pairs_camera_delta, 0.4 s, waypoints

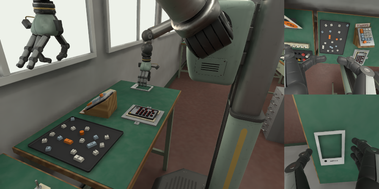R 26 -93 1229, -3 92 39, -39 35 -85, 105, tips 0 -62 145, 23 60 147, 0 60 147, -23 60 146. L -298 -112 581, -3 91 41, 38 -37 85, 25, tips 0 22 129, 23 -101 131, 0 -20 130, -23 -103 129. Base. Camera 479, 3 -91 -41

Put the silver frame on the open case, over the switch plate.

R: position x=-26 y=-8 z=+15 rotation rx=+0.1 ry=+0.5 rz=+0.3 grip=+1 thumb thumb_x=+0 thumb_y=+0 thumb_z=+0 index index_x=+0 index_y=+0 index_z=+0 middle middle_x=+0 middle_y=+1 middle_z=+0 ring ring_x=+0 ring_y=-1 ring_z=+0 | L: position x=+0 y=+0 z=+0 rotation rx=+0.0 ry=+0.0 rz=-0.1 grip=-1 thumb thumb_x=+0 thumb_y=+0 thumb_z=-1 index index_x=+0 index_y=-2 index_z=-2 middle middle_x=+0 middle_y=+0 middle_z=+0 ring ring_x=+0 ring_y=+0 ring_z=+0 | base forward=+0 left=+0 turn_left=+0.0
